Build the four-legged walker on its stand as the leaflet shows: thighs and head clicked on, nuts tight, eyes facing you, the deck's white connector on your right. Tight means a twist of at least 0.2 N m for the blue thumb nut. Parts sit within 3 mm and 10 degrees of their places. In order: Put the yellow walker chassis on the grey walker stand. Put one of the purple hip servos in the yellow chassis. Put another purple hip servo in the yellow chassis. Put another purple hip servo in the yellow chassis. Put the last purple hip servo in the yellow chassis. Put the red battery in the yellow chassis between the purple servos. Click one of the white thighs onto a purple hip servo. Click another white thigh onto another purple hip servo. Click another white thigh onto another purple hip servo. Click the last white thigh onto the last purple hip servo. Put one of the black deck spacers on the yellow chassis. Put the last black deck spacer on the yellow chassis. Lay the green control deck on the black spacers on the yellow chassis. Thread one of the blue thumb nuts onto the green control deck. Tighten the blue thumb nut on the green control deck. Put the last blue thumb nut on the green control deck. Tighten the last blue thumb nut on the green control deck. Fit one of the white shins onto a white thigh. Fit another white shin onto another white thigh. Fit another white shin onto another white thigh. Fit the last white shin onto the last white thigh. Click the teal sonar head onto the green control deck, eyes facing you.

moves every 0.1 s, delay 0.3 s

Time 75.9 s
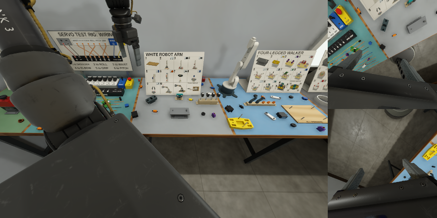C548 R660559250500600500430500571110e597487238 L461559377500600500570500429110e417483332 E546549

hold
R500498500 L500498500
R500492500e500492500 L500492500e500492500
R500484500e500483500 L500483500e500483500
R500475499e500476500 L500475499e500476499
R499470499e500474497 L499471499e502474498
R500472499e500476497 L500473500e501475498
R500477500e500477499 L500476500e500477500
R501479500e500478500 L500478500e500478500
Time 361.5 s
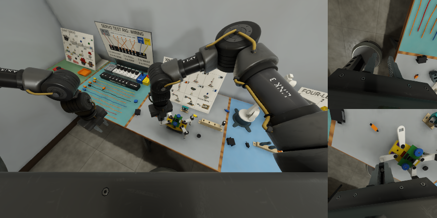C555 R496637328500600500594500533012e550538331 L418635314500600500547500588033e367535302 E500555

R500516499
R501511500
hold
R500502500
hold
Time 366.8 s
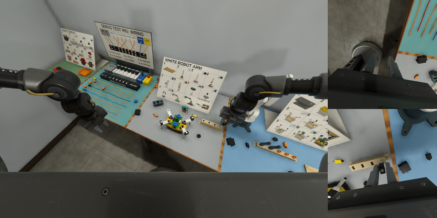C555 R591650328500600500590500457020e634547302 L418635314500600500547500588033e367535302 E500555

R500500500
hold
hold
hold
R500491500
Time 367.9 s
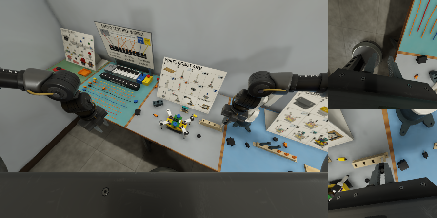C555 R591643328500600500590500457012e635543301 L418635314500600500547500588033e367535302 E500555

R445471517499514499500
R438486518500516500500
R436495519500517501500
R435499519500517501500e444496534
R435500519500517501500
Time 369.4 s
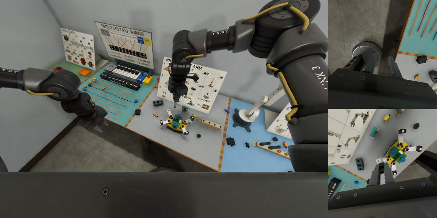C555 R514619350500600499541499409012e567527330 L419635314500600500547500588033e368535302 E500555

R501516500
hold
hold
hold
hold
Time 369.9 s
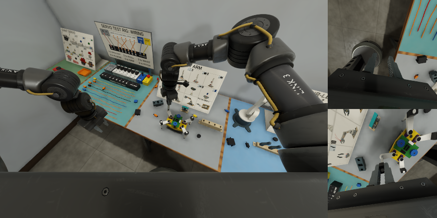C555 R507630352500600500535500406012e558536331 L418635314500600500547500588033e367535302 E500555

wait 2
R500502500
R499504500
R499506500500499500500
R499505500
R500506500
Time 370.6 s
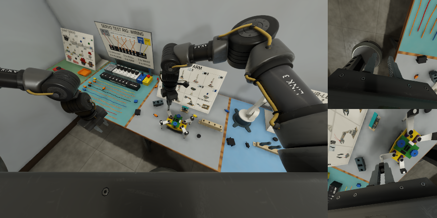C555 R507631352500600500535500406012e559536331 L418635314500600500547500588033e367535302 E500555

R500506500
R500505500
hold
hold
hold
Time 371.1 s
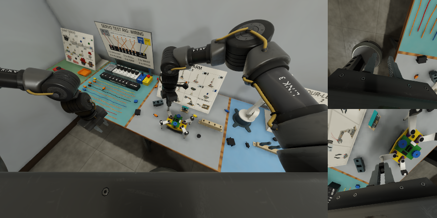C555 R507634353500600500536500407012e558538331 L418635314500600500547500588033e367535302 E500555

R500507500
R500514500
R501522500
R501525500
R501525500
R500522500
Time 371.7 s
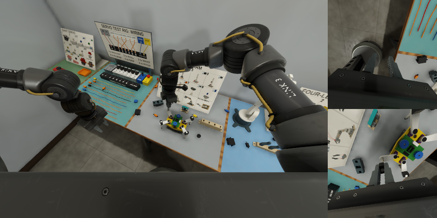C555 R507637353500600500536500407012e557540332 L418635314500600500547500588033e367535302 E500555

R500516500
R500511500
R500505500
hold
hold
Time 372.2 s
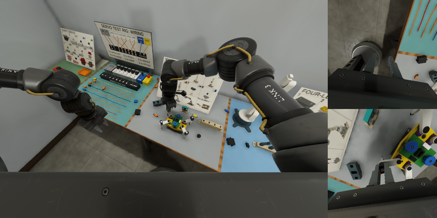C555 R507648353500600500536500407012e556548332 L418635314500600500547500588033e367535302 E500555

R500501500500500500510
R500500500500500500508
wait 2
R500499500
R500493499
R500486500
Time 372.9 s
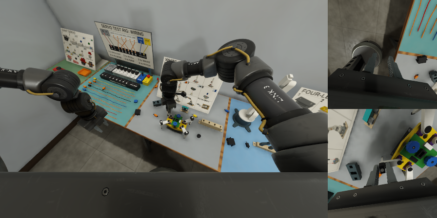C555 R507649353500600500536500407021e556549332 L418635314500600500547500588033e367535302 E500555

R501482500
R501483500
R500489500
hold
hold
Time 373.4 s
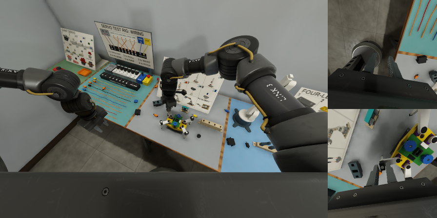C555 R507644353500600500536500407020e557546332 L419635314500600500547500588033e367535302 E500555

hold
R508501505500494500500
R518502512500487500500
R533503521500478501500
R543505525500470501536
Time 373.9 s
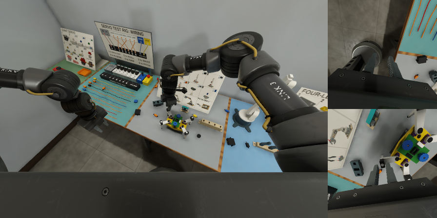C555 R507642353500600500536500407020e557545332 L419635314500600500547500588033e367535302 E500555

R553505523500463500500
R555505516500461500500
R549512510500467500500e533502498
R537521504500475500500
R521527501500486500500
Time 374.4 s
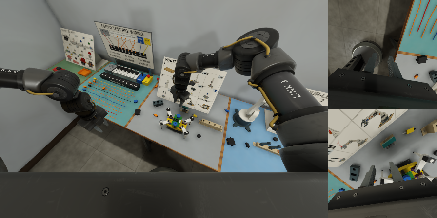C555 R526644363500600500574500433047e567543332 L418635314500600500547500588033e367535302 E500555

R508524501500494500500
R501516500
R499506500
hold
hold
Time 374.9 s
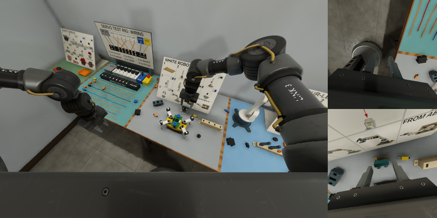C555 R538654365500600499591500458056e576547331 L418635314500600500547500588033e367535302 E500555

hold
hold
hold
R499506500
R498512500
R498516500
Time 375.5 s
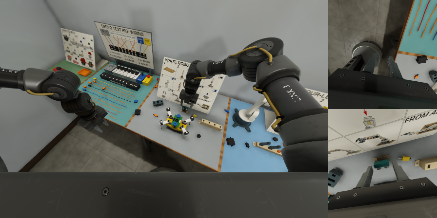C555 R538655365500600500591500458056e576548332 L418635314500600500547500588033e367535302 E500555

R499515500e499515500
R500510500e502514500
Re502507500
hold
R501500499500499500460
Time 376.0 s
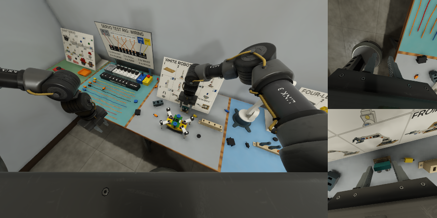C555 R538659365500600500591500458056e575552332 L419635314500600500547500588033e367535302 E500555

R500500499500499500460
R500500500500500500460
R500500500500500500460
R500500500500500500490
R500500500500500500490
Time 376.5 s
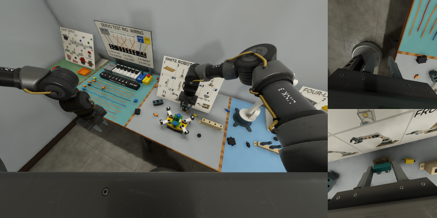C555 R538659365500600500591500459046e575553332 L418633314500600500547500588033e367534301 E500555

R500500500500500500490
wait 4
R500492500
R500481500
R500465500
R499454497
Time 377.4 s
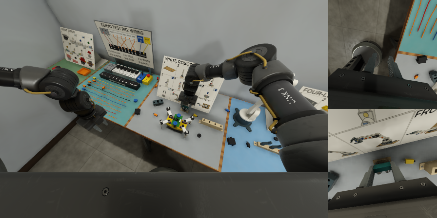C555 R538659365500600500591500459045e575553332 L418633314500600500547500588033e367534301 E500555

R495445491
R490445482500500500500
R482456468
R476470456e499475496
R471485448e490486499
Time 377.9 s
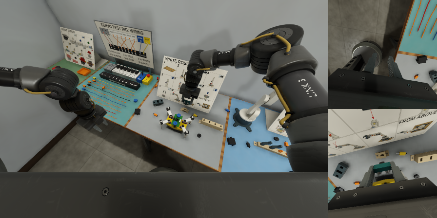C555 R537639363500600500591500459045e579540331 L418633314500600500547500588033e367534301 E500555

R469495446499501500500e485494501
R472504452
R478510461
R486515476
R493518487
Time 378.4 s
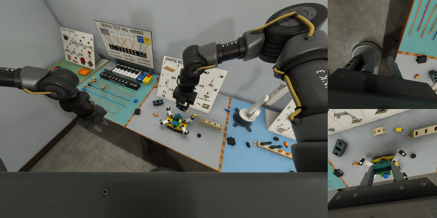C555 R524628341500600501591501458045e578530329 L418634314500600500547500588033e367534302 E500555

R498513496500500500500
R500506499
hold
hold
hold
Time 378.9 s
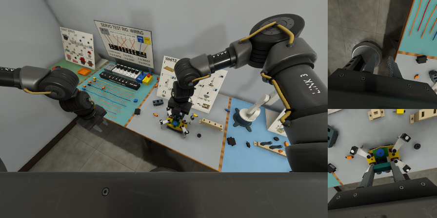C555 R519635332500600500591500458045e572535331 L418633314500600500547500588033e367534301 E500555

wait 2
R501502501500499500500
R501504501
R501505500500499500500
R501504500
R500505500
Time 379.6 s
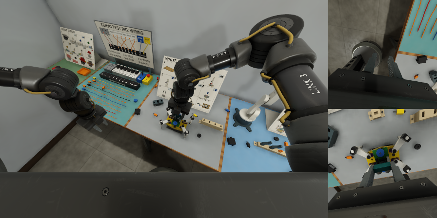C555 R519635332500600500591500458045e572535331 L418633314500600500547500588033e367534301 E500555

R500506500
hold
hold
hold
R500507500
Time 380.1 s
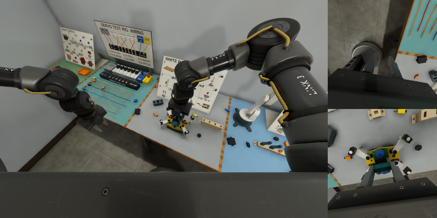C555 R520637332500600500591500459045e572537331 L419633314500600500547500588033e367534302 E500555

R500511500
hold
R500509500
hold
hold
hold
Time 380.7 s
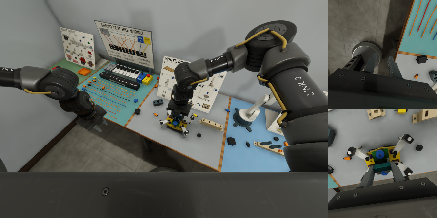C555 R520639333500600501591500459045e572539332 L418633314500600500547500588033e367534302 E500555

hold
hold
R501501500
R501497500
R501496500
R500496500
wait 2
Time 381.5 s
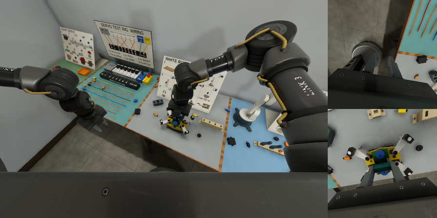C555 R520639332500600500591500459045e572538331 L419633314500600500547500588033e367534301 E500555

hold
hold
hold
hold
R500501500
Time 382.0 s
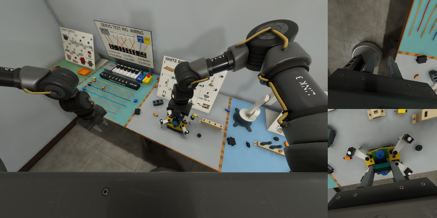C555 R520638332500600500591500459045e572538331 L419633314500600500547500588033e367534301 E500555

R500503500
R500503500
R500501500500500500510
R500501500500500500508
hold
hold
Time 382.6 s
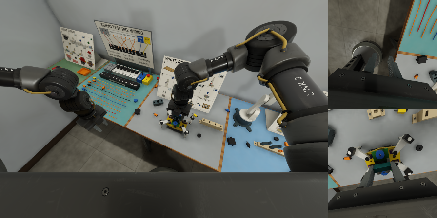C555 R520639332500600500591500459045e572539331 L418633314500600500547500588033e367534301 E500555

R500498500
R500491500
R502481499e501482497
R507470497
R514464492
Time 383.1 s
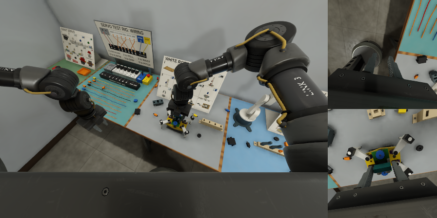C555 R520639332500600500591500459053e572539331 L418633314500600500547500588033e367534301 E500555

R527471484
R541484477
R548494473
R548497474
R538499478
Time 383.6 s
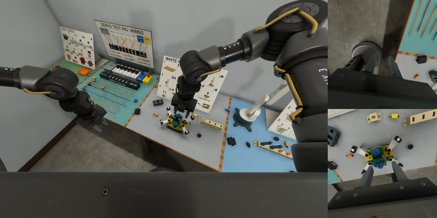C555 R527625328500600500591500459053e584527328 L419633314501600500547500588033e368534301 E500555

R527499484e524497491
R513499492
hold
R500501500
hold
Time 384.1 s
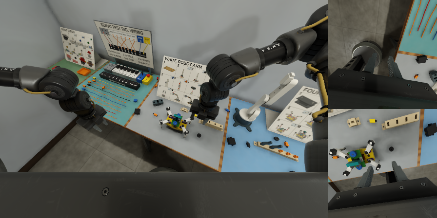C555 R544624318499600500591501459053e598526323 L418633314500600500547500588033e367534301 E500555

hold
hold
hold
hold
hold
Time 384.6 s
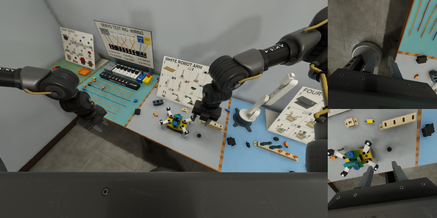C555 R546625317500600500591500459053e599526323 L418634314500600500547500588033e367534301 E500555

hold
hold
hold
hold
hold
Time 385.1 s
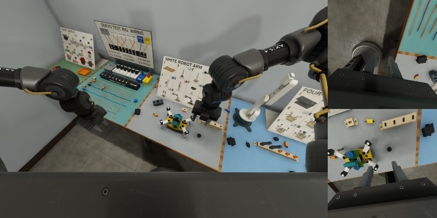C555 R546624318500600500591500459053e599526323 L418634314500600500547500588033e367534301 E500555

hold
hold
hold
hold
hold
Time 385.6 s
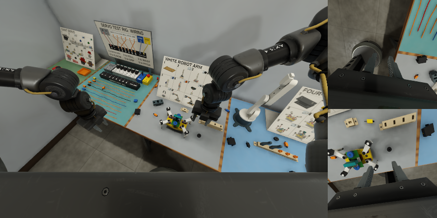C555 R546624318500600500591500459053e599526323 L418634314500600500547500588033e367534302 E500555

done
